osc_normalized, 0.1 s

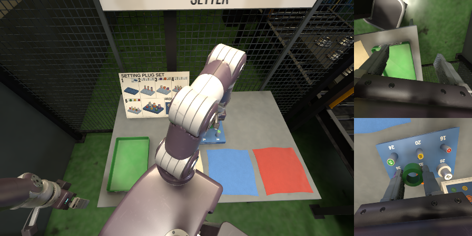R 56 -531 157, 2 0 -100, 83 56 1, 39. L 331 96 262, 1 0 -100, 96 26 1, 94. Base. Head -57 57. Camera -22 -61 902, 29 -45 -84, -84 -54 0

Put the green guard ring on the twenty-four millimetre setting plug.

[-0.103, -0.049, -0.003, 0.000, 0.000, 0.000, 0.39, -0.002, 0.000, 0.001, 0.000, 0.000, 0.000, -1.00, 0.000, 0.000, 0.000, 0.000, 0.000]
